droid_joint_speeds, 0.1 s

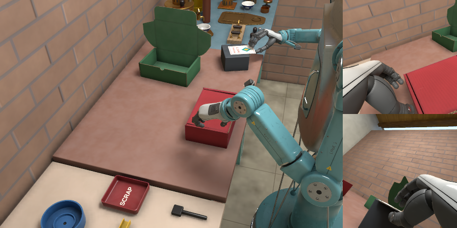R joints -5 38 28 52 -38 88 78, 359 -477 80, 61 63 -49, 50 18 85, 24, tips 15 28 124, 21 66 126, 4 66 126. L joints 5 14 -13 135 17 -86 39, 411 133 126, 2 -42 -91, -100 -10 2, 50, tips 15 -15 125, 21 -79 126, 4 -79 125. Torso joints 305. Base. Camera 235 942 849, 28 -72 -64, -94 -33 -5

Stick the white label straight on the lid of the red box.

[0.01, -0.01, -0.02, 0.07, -0.01, -0.07, 0.03, 0.84, 0.000, 0.049, 0.000, 0.000, -0.050, 0.000, 0.000, -0.050, 0.000, 0.00, 0.00, 0.00, 0.00, 0.00, 0.00, 0.00, 0.48, 0.000, 0.000, 0.000, 0.000, 0.000, 0.000, 0.000, 0.000, 0.000, 0.000, 0.000, 0.000, 0.00]
